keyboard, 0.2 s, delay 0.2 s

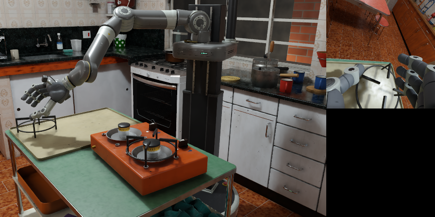R -554 408 1260, -83 55 -11, -41 -46 79, 71, tips 0 -49 176, 30 46 178, 0 46 178, -30 46 178. Base. Camera 545, 0 31 95, 100 -1 0

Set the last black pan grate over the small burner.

> f21 s1 x1
